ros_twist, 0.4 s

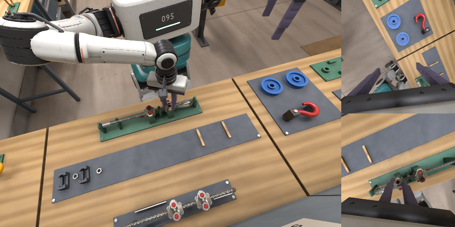R 356 -102 95, 0 0 -100, -62 -79 1, 29. L 326 327 300, 0 0 -100, 88 -47 0, 128. Base. Camera 683 -216 646, -46 16 -87, 42 91 -5

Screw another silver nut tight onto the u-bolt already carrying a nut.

right_twist: {linear: {x: -0.001, y: 0.000, z: 0.002}, angular: {x: 0.00, y: 0.00, z: 0.30}}
right_gripper: {position: 0.028}
left_twist: {linear: {x: 0.000, y: 0.000, z: 0.000}, angular: {x: 0.00, y: 0.00, z: 0.00}}
left_gripper: {position: 0.128}
cmd_vel: {linear: {x: 0.000, y: 0.000}, angular: {z: 0.000}}
